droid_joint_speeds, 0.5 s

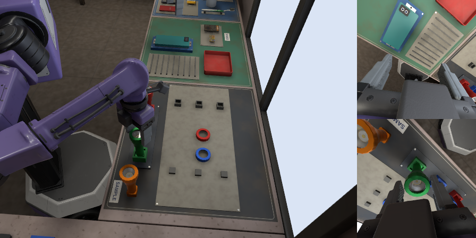R joints 108 114 74 138 45 118 -43, 300 -409 122, 0 -1 -100, -47 88 0, 56. L joints 137 -3 25 70 8 -83 50, 581 82 230, 0 0 -100, 0 -100 0, 94. Torso joints 682. Base. Camera 224 -873 722, 26 60 -75, 94 -35 4

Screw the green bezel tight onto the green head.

[-0.26, -0.01, 0.21, 0.01, 0.13, -0.15, -1.97, 0.41, 0.00, 0.00, 0.00, 0.00, 0.00, 0.00, 0.00, 0.00, 0.000, 0.000, 0.000, 0.000]
